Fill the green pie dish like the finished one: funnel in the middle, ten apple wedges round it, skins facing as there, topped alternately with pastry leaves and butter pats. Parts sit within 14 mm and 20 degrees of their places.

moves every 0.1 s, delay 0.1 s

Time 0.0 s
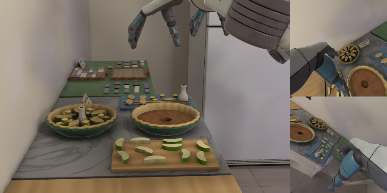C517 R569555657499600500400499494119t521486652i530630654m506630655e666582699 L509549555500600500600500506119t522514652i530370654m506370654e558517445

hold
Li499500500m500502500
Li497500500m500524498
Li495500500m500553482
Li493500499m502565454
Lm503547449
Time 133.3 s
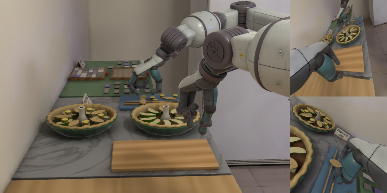C517 R499614619500600500400500503024t524527633i525589635m509554592e613542692 L533590477500600500554500416014t521466653i523417655m508446593e620535369

hold
hold
R499506499
R498511498
R497515496
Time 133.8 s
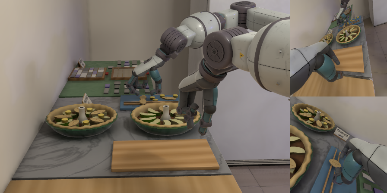C517 R499615619500600500400500504024t524527633i525589635m509554592e612542692 L533590477500600500554500416014t521466653i523417655m508446593e620535369

R495514496500499500500
R495512496
R497509497
R499505499
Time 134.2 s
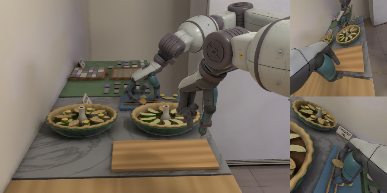C517 R497621617500600500400500503024t524527633i525589635m509554592e609543690 L533590477500600500554500416014t521466653i523417655m508446593e620535369

hold
R500500500
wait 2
Rt500504500i500497500
R501499500t500505500i500495500
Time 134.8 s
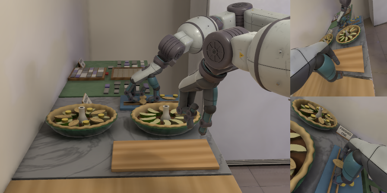C517 R497621617500600500400500503024t524527633i525589635m509554592e609543690 L533590477500600500554500416014t521466653i523417655m508446593e620535369

hold
Rt500503500i501495500
Ri501495500
Ri501495500
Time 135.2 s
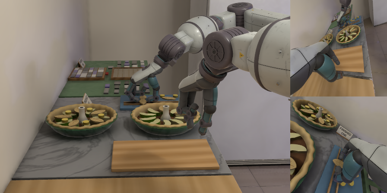C517 R497621617500600500400500503016t524532633i526583635m509554592e609543690 L533590477500600500554500416014t521466653i523417655m508446593e620535369

Rt500502500i500495500
Rt500503500i500495500
Rt500499500i499500500
Rt500501499i500498499m500500499
